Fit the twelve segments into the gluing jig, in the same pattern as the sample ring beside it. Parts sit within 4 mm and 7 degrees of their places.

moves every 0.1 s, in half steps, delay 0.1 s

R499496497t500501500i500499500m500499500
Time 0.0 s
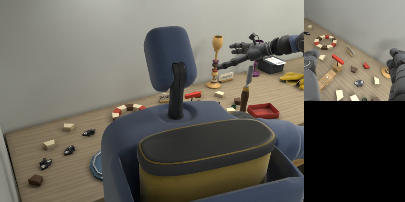C528 R591637603424541550549487586152t500408677i515590678m485590678e701674493

R499492497t500509500i500491500m500491500
R497486497t500512500i500488500m500488500
R497480497t500511500i500489500m500489500
R499478497t500509499i500490499m500490499
R499480497t500507499i500489499m500489499
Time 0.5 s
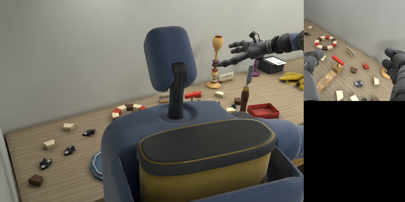C528 R591634603424541550549487586132t500422677i515576679m485576679e701672494

R499480497t500506500i500489500m500489500
R499480497t500506500i500488500m500488500
R497478497t500507500i500488500m500488500
R497480497t500508500i500488500m500488500
R499480497t500508500i500489500m500489500e495506511
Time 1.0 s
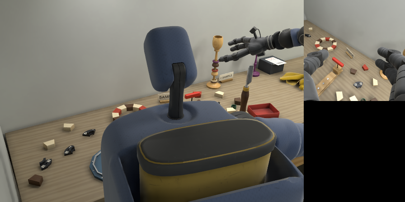C528 R591630603424541550549487586106t500431677i515560678m485560678e701669495

R501480498t500509500i500495500m500495500e488520523
R499480497t500509500i500495500m500495500e481526533
R495482496t500509500e483522530
Rt500499500i500498500m500498500
Rt500507500i500491500m500491500
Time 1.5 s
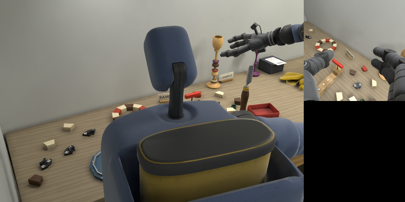C528 R591626603424541550549487586085t500444677i515551678m485551678e698671502

Rt500504500i500499500m500499500
Rt500504500i500501500m500501500
Rt500502500
R498496499
R498488499e498502499
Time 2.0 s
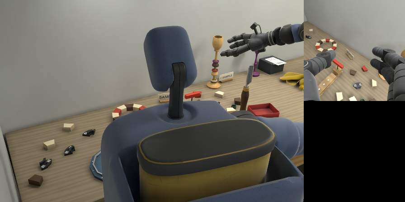C528 R591626604424541550549487586080t500448677i515550678m485550678e699670502

R499474497e498490499
R498460495e498474499
R497448497e500462500
R497448497e500460500
R499454497e498466499
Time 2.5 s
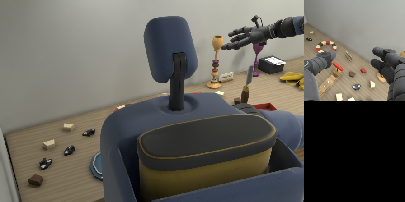C528 R591617603424541550549487586080t500448677i515550678m485550678e699663502

R499456497e498468499
R499458497e498472499
R497460497e498474499
R497460497e498474499
R499464497e496476498
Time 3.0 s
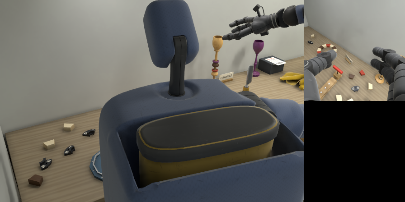C528 R591605603424541550549487586080t500448677i515550678m485550678e699650502

R499474497e494488498
hold
hold
hold
hold
